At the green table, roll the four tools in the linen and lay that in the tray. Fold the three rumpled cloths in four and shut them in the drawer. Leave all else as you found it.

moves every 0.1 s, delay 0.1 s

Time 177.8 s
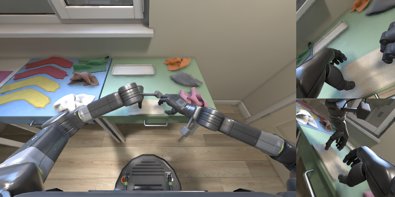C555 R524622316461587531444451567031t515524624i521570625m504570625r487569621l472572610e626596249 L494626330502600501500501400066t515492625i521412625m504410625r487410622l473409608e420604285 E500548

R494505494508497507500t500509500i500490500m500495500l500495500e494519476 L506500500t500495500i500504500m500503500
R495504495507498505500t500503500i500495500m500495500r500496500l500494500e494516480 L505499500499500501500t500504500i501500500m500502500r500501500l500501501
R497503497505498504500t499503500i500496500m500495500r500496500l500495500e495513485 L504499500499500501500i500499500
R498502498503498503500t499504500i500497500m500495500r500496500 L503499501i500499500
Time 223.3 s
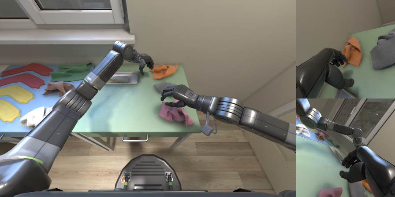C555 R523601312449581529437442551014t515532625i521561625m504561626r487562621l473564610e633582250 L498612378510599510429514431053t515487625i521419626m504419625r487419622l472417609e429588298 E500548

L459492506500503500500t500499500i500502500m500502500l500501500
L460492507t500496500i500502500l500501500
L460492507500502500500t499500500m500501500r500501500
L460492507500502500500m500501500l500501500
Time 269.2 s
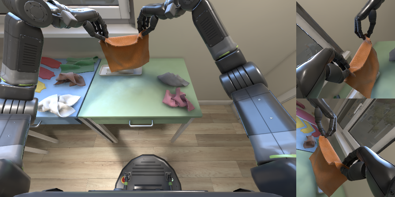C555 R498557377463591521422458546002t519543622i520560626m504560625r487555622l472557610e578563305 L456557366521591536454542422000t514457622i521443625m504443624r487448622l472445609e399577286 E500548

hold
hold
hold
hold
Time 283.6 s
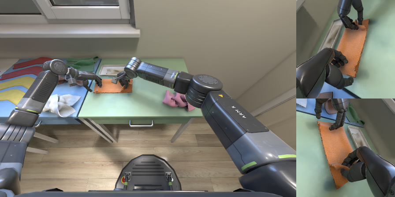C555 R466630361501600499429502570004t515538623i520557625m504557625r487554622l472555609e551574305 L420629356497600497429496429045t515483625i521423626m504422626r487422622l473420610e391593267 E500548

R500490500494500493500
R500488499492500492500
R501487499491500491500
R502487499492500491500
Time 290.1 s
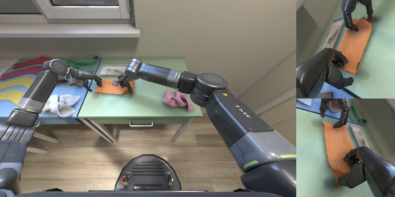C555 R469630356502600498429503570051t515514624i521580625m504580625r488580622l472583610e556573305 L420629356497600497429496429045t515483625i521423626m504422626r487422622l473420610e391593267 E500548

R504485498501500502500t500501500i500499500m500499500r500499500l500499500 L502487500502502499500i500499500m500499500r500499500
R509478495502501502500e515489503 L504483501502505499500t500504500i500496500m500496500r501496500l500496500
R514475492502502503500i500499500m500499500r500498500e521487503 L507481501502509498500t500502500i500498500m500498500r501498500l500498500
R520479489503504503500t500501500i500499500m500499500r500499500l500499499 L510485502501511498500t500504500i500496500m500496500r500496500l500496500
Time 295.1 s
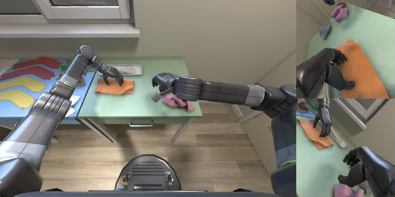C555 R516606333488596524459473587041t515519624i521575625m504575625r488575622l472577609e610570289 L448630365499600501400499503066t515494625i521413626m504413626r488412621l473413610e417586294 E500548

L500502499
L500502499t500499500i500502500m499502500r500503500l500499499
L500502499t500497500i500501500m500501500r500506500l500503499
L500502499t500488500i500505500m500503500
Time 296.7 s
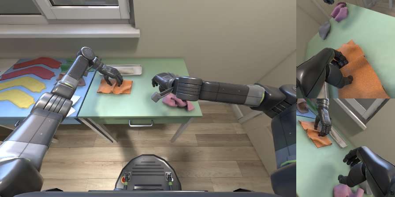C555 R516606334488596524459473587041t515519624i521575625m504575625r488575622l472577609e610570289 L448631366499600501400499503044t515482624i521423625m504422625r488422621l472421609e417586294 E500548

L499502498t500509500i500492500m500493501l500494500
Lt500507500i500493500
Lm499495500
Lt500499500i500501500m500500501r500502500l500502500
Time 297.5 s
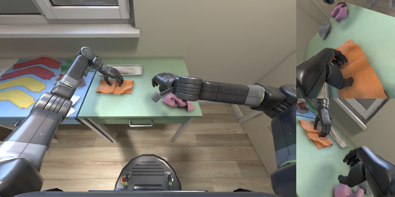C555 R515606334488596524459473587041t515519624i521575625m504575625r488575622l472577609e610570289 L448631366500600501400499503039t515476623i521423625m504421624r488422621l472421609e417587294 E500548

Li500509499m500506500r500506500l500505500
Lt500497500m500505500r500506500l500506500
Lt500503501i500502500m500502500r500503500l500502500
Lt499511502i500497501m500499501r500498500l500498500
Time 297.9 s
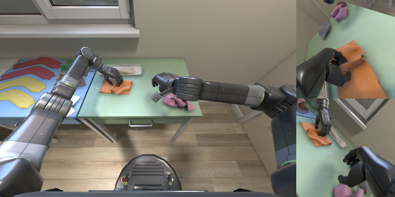C555 R515606334488596524459473587041t515519624i521575625m504575625r488575622l472577609e610570289 L448632366500600501400500503023t516467622i521430624m504427624r488428621l472426609e417587294 E500548

Lt499515502i500495501m500497501r500496500l500496500
Lt499513502i500494501
L499503498t500510501i500494501
Lt500503501i500498501m500501501r500502500l500501500
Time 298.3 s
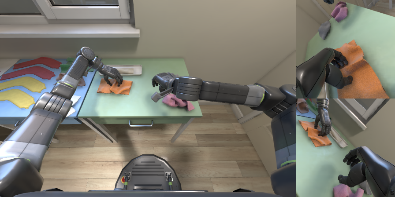C555 R516606334488596524459473587041t515519624i521575625m504575625r488575622l472577609e610570289 L448632366499600501400499503040t515481624i521427625m504425624r488424621l472423609e417587294 E500548

Lt501495500i500501500m500500501r500506500l500506500
L500502498t501487498i500505499m500502500
Lt502481496i500508498m500503499
Lt501483496i500508499m500504499r500502500l500502500
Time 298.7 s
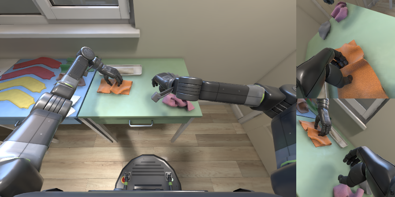C555 R516606334488596524459473587041t515519624i521575625m504575625r488575622l472577609e610570289 L448632366499600501400499503026t516471623i521431624m504428624r488430621l472428609e417587294 E500548

Lt501487497i500508499m500504500r500502500l500502500
L499502499m500504500r500503500l500503500
Lt501493498i500507499m500504500r500504500l500504500
Li500507499m500504500r500504500l500504500
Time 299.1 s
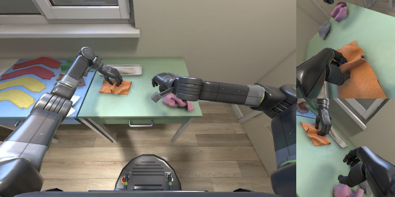C555 R516606334488596524459473587041t515519624i521575625m504575625r488575622l472577609e610570289 L448632366499600501400499503013t516462621i521435624m504432624r488433621l472431609e417587294 E500548

L498503498t500492498i500507499
Li500507499m500503500r500502500l500502500
Lt501491497i500508498m500504499r500502500l500502500
Lt501491497r500503500l500503500
Li500509498
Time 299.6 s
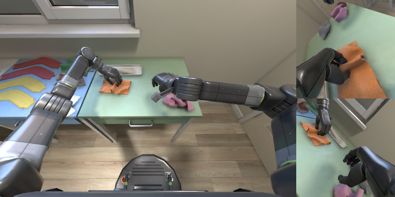C555 R515606334488596524459473587041t515519624i521575625m504575625r488575622l472577609e610570289 L448632366500600501400500503010t516461621i521437624m504435624r488438621l472436609e417587294 E500548

L498502499m500504500
Lt501490497
L499503498r500501500l500501500
L499503498t500489496i499510497m500504499r500502500l500502500
hold
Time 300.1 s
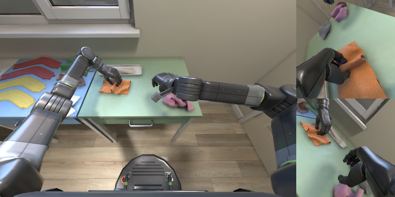C555 R516606334488596524459473587041t515519624i521575625m504575625r488575622l472577609e610570289 L448632366500600501400499503009t516461622i521437625m504436625r488439621l472438609e417587294 E500548

Lt501488496m500504499r500502500
hold
hold
Li500510497m500505498l500501500
Lr500501500
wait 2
L499496499
L499493499
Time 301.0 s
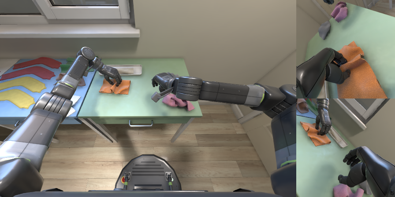C555 R516606334488596524459473587041t515519624i521575625m504575625r488575622l472577609e610570289 L448631366499600501400499503007t516460622i521438625m504437624r488441622l472440609e417586294 E500548

L499488499
L499483498t501488495i500511497r500501500
L500479498
L501479499499500500500
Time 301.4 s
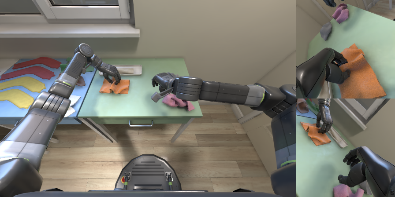C555 R516606333488596524459473587041t515519624i521575625m504575625r488575622l472577609e610570289 L448625365499600501400499503007t517460622i521438625m504438624r488442622l472440609e416585294 E500548

L501479500l500501500
L501479499t500487495r500501500
L501480498
L500480498
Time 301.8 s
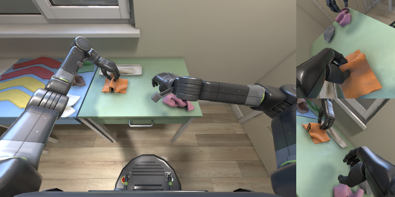C555 R516606333488596524459473587041t515519624i521575625m504575625r488575622l472577609e610570289 L448618365499600500400499503007t517460622i521438625m504438624r488442622l472441609e415582295 E500548

L500480498500499500500
L501480497
L502480496
L502481494499499500500
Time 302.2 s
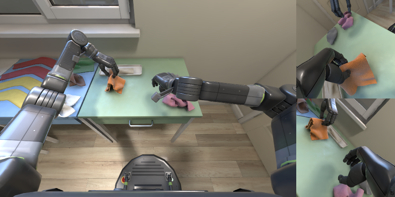C555 R516606333488596524459473587041t515519624i521575625m504575625r488575622l472577609e610570289 L448610364499600500400499502007t517460622i521438625m504438624r488442622l472441609e415580295 E500548

L503481493
L503482492500498500500
L504484493
L503486493500499499500
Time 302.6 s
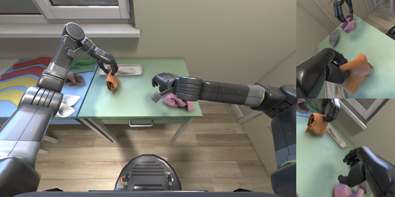C555 R516606333488596524459473587041t515519624i521575625m504575625r488575622l472577609e610570289 L449603362499600500400499500007t516460622i521438625m504438624r488442622l472441609e413579295 E500548

L502489495
L501491496500499500500
hold
hold
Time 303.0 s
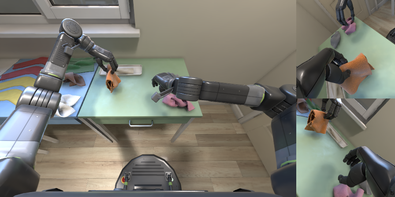C555 R516606333488596524459473587041t515519624i521575625m504575625r488575622l472577609e610570289 L450600361499600500400499499007t516460622i521438625m504438624r488442622l472441609e412579295 E500548

hold
hold
hold
hold
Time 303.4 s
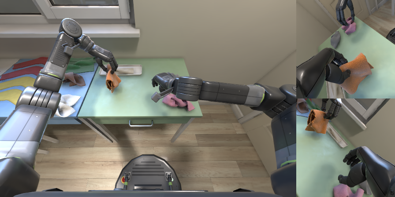C555 R516606333488596524459473587041t515519624i521575625m504575625r488575622l472577609e610570289 L450600361499600500400499499007t516460622i521438625m504438624r488442622l472441609e412579294 E500548

hold
hold
hold
hold
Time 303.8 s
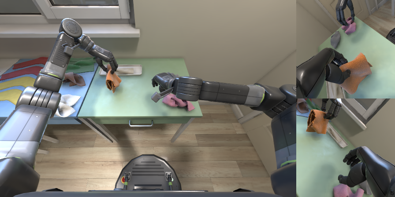C555 R516606333488596524459473587041t515519624i521575625m504575625r488575622l472577609e610570289 L450600361499600499400499499007t516460622i521438625m504438624r488442622l472441609e412579295 E500548

hold
hold
hold
hold
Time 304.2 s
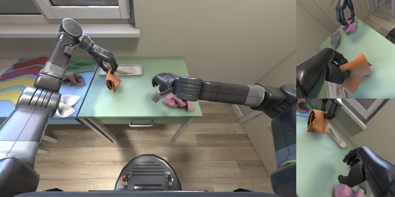C555 R516606333488596524459473587041t515519624i521575625m504575625r488575622l472577609e610570289 L450600361499600499400499499007t516460622i521438625m504438624r488442622l472441609e412579295 E500548

hold
hold
hold
hold
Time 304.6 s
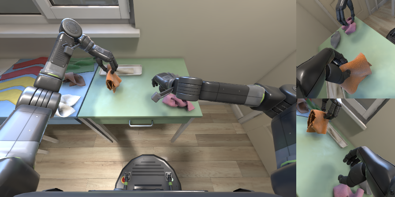C555 R516606333488596524459473587041t515519624i521575625m504575625r488575622l472577609e610570289 L450600361499600499400499499007t516460622i521438625m504438624r488442622l472441609e412579295 E500548

hold
hold
hold
hold
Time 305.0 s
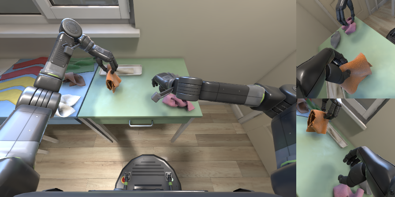C555 R516606333488596524459473587041t515519624i521575625m504575625r488575622l472577609e610570289 L450600361499600499400499499007t516460622i521438625m504438624r488442622l472441609e412579295 E500548

R499499502498502501500t500499500i500501500m500501500l500501500 L501496498
R498499506496504503500t500497500i500503500m500503500r500502500l500503500 L502492497500499500500
R496499511494507506500 L503488496500497500500
R496500514493509508500r500503500 L504487495500496500500
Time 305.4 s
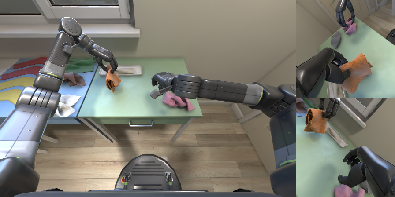C555 R515606336485597520465476591045t515517624i521577625m504577625r488577622l472580609e609570290 L451598360499600499400499498007t516460622i521438625m504438624r488442622l472441609e412578294 E500548

R495500515493510508500t500497500i500502500m500502500r500503500l501502500 L505486495500496499500
R495500515493510509500i500502500m500502500 L506486495501496499500
R495500514493510509500t500497500i500503500m500503500r500503500l500503500 L507487495501495500500
R496501514493511509500 L509489494500494500500
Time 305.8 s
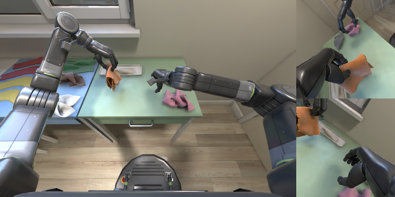C555 R512606342476596512480483597050t515514624i521579625m504580626r488580622l473582609e605573291 L453593358500600500400500491007t516460622i521438625m504438624r488442622l472441609e411578294 E500548

R495500514494511510500t500497500i500503500m500503500r500503500l500503500 L510491494500494500500
R496501515495511510500 L511493494500493499500e496501498
R495500514495511511500t500496500i500504500m500504500r500504500l500503500 L512495494500493499500
R495500514496511511500t500498500i500502500m500502500r500502500l500501500 L511497494500493500500
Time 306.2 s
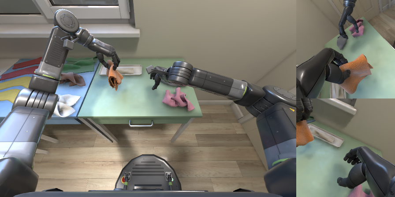C555 R510607348464593509497490599057t515511624i521583625m504583625r488583622l472586609e602576292 L457590356500600500402500482007t516460622i522439625m504438624r488442622l472441609e409579293 E500548

R495500514496512511500t500496500i500504500m500504500r500504500l501501500e492507502 L512498495500493500500
R496501514497512511500t500498500i500502500m500502500r500502500l500502500e492506502 L512498495500493500500
R496501513497512511500t500496500i500504500m500504500r500504500l500504499 L513498495500493500500
R495503511498512511500i500502500m500502500r500502500 L512498494500493500500
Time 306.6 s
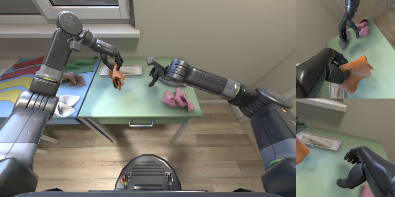C555 R507608354452587511515496599064t515508624i521586625m504587625r488587622l472589609e599579293 L462590355500600500404500472007t515460622i522439625m504438624r488442622l472441609e409581292 E500548

R493503509499513511500t500497500i500503500m500503500r500503500l500502499 L512498495500493500500m501504499
R491507506500513511500l501500500 L511498495500492500500
R489509502502513510500 L512498494500492500500
R488512498503514510500l500499501 L512498494500493500500m500505499
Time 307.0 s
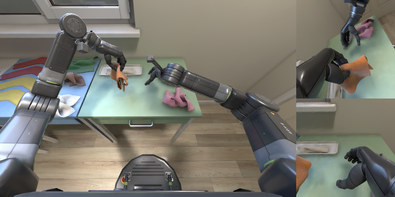C555 R503610357442579520533500595069t515505625i521589625m504589625r488590622l473590609e595586293 L466590353500600500407500462007t515460622i522439625m505438625r488442622l472441609e409583291 E500548

R486512496504514509500l499500500 L512498495500493500500
R486513496505514509500l499501500 L511498495500493500500i499510497
R487511496505512508500 L510498495500494500500t502486495r500501500l500501500
R490510496504510507500 L509498496500495500500i499510497
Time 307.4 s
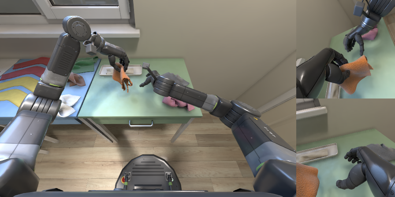C555 R497615357438569536550500587070t515505625i521589625m504589625r488590622l472591609e588596290 L471590351500600500411500454007t514461622i522439625m504438625r488442622l472441609e410584291 E500548

R492506498503508505500e488511498 L507498497501496500500i499510497r500502499
R495505498503506503500 L505499497501497500500i499511496m500505498
R497502499502503502500 L503499498500498500500t503485494l500501500
hold
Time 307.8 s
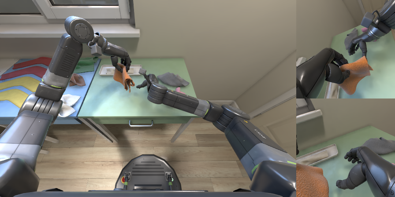C555 R495617357437565544557500582070t515505625i521589625m504589625r488590622l472591609e584600289 L473589351500600500414500450006t514461623i521440625m504438625r487443622l472442609e411584291 E500548

hold
hold
hold
hold
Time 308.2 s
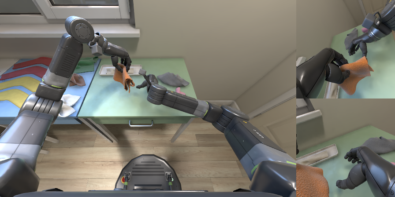C555 R495617357437564544557500582070t515505625i521589625m504589625r488590622l472591609e584600289 L473589351500600500414500450006t514460623i521440625m504438625r487443622l472443609e411584292 E500548

hold
hold
hold
hold
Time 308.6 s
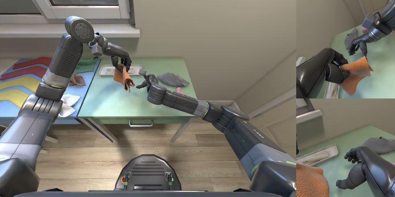C555 R495617357437564544557500582070t515505625i521589625m504589625r488590622l472591609e584600289 L473589351500600500414500450006t514460623i521440625m504438625r487443622l472443609e411584292 E500548

hold
hold
hold
hold
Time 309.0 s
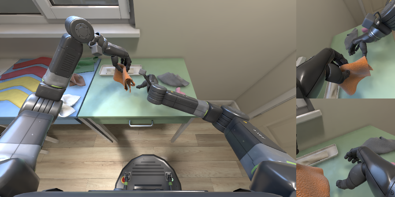C555 R495617357437564544557500582070t515505625i521589625m504589625r488590622l472591609e584600289 L473589351500600500414500450006t514460623i521440625m504438625r487443622l472443609e411584292 E500548

hold
hold
hold
hold
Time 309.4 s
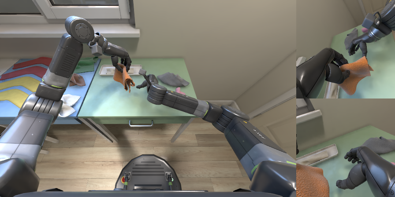C555 R495617357437564544557500582070t515505625i521589625m504589625r488590622l472591609e584600289 L473589351500600500414500450006t514460623i521440625m504438625r487443622l472443609e411584292 E500548

hold
R498497497
R497495494
R494492492
R493491491
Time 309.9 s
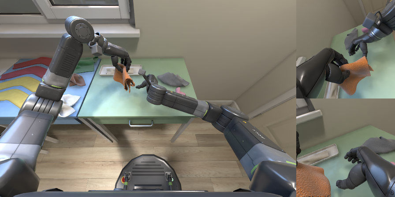C555 R494616355437564544557500582070t515505625i521589625m504589625r488590622l472591609e583600289 L473589351500600500414500450006t514460623i521440625m504438625r487443622l472443609e411584292 E500548

R491491490
R491492490
R490494490
R488495491
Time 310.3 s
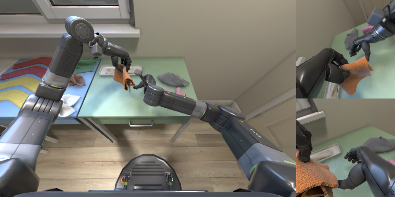C555 R491613352437564544557500582070t515505625i521589625m504589625r488590622l472591609e580601290 L473589351500600500414500450006t514460623i521440625m504438625r487443622l472443609e411584292 E500548

R487497491e488499504
R487498491
R487498491
R488498492
